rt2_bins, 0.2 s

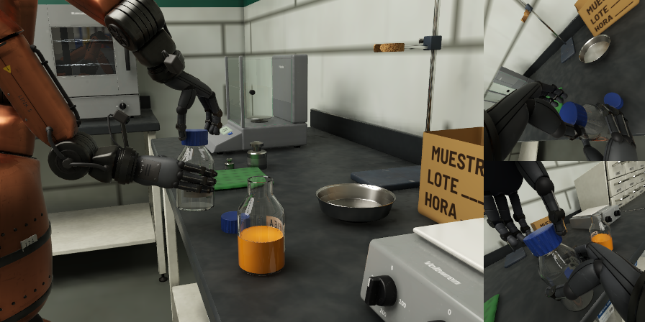R 553 174 101, 20 92 -35, 98 -21 -1, 59, tips 10 5 104, 18 75 105, 4 77 105, -10 79 102. L 559 179 179, -1 0 -100, -30 -96 0, 59, tips 12 -3 104, 18 -75 106, 4 -75 105, -11 -76 102. Camera 1016 -453 310, -49 84 -24, 87 50 -3

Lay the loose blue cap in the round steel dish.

0 128 128 128 128 128 128 117 128 128 128 128 128 128 128 128 128 128 128 128 127 126 127 128 129 47 72 128 128 128 128 128 128 128 129 128 128 128 128
